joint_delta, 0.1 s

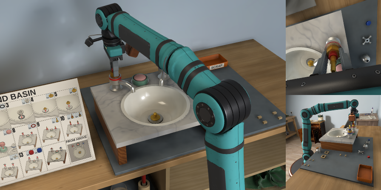R joints -22 6 82 0 92 108, 668 241 210, 0 0 -100, 100 7 0, 30. Camera -496 402 924, 79 -18 -58, -25 -97 -3

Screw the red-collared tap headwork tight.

R500500500500500500514
